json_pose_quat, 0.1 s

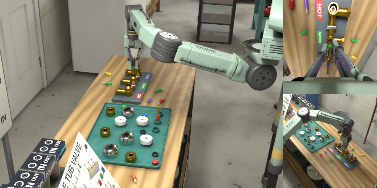R 773 -154 117, 0 0 -100, 98 21 0, 12. Camera 205 1430 869, 28 -84 -47, -95 -32 1
{"arm": {"position": [0.773, -0.154, 0.117], "rotation": [0.001, -0.630, -0.777, -0.001], "gripper": 0.012}}

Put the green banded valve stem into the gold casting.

{"arm": {"position": [0.774, -0.152, 0.114], "gripper": 0.008}}
